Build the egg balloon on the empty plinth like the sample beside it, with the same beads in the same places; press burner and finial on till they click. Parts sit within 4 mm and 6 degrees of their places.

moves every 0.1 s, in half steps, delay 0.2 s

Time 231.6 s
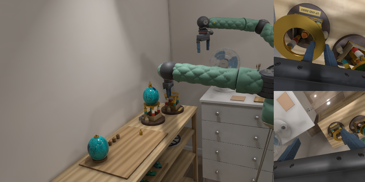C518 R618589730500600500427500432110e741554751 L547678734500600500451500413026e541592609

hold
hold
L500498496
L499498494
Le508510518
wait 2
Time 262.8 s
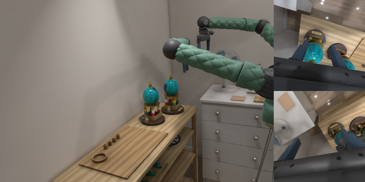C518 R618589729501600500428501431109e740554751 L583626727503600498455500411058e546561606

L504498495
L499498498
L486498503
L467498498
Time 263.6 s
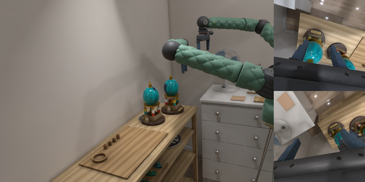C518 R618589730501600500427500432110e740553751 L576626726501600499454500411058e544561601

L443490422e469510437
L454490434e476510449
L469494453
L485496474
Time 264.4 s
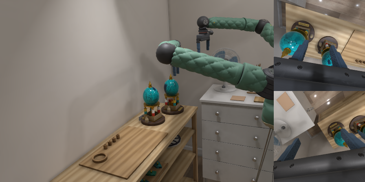C518 R617589730500600500427500432110e741554751 L561625707500600500454500411058e536561582

hold
hold
hold
hold
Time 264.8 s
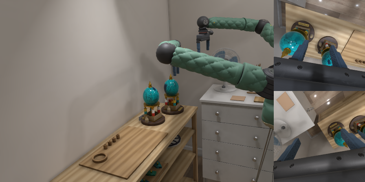C518 R617589729500600500427500432110e741553751 L561625707500600500454500411058e536561582

hold
hold
hold
hold
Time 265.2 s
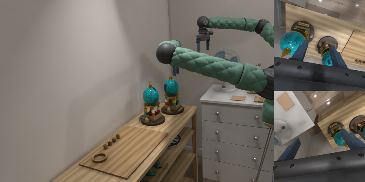C518 R617589729500600500427500432110e741554751 L561625707500600500454500411058e536561582

done
